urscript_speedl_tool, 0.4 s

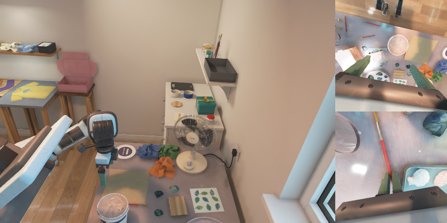R -49 1117 123, 0 100 -1, 97 0 25, 8. L -201 722 699, 0 100 0, 2 0 100, 110. Base. Camera 1129, 3 52 86, 100 -6 0

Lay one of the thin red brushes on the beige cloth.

speedl(in_tool([-0.003, -0.002, -0.119, 0.00, 0.00, 0.00]), a=5) # right
rq_move(242) # right
speedl(in_tool([0.000, 0.000, 0.000, 0.00, 0.00, 0.00]), a=5) # left
rq_move(0) # left
set_base([0.000, 0.000, 0.000])
